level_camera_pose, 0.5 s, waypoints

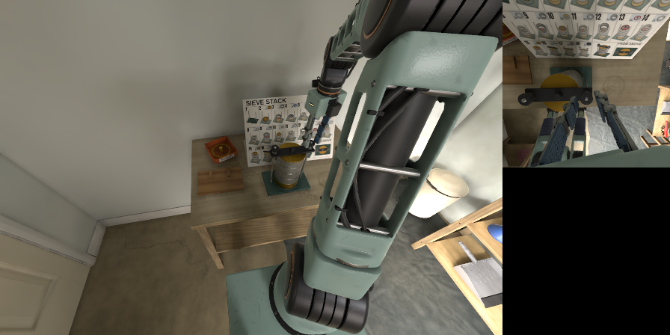R 219 455 513, 0 100 0, 91 0 41, 39. Base. Head -10 50. Camera 692, 0 77 64, 100 0 0
R555614378500600500591500541039 B500500500 E500500

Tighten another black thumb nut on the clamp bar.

R555614379500600500559500581043
